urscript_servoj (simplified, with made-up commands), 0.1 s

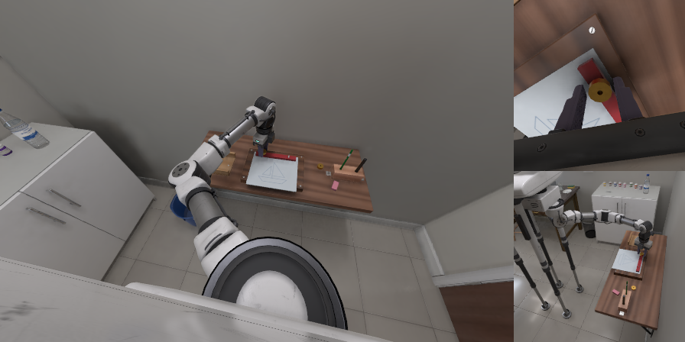R joints -52 73 79 87 -73 -100 -104, 802 88 59, 0 0 -100, 95 -31 0, 37. Torso joints 632. Base. Camera 244 14 633, 60 11 -79, 18 -98 0
servoj([-0.9001, 1.2825, 1.3808, 1.5156, -1.2728, -1.7391, -1.8231])
rq_move(169)
set_torso([0.632])
set_base([0.000, 0.000, 0.0000])

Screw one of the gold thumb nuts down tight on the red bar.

servoj([-0.8999, 1.2830, 1.3813, 1.5156, -1.2729, -1.7391, -1.8195])
rq_move(255)
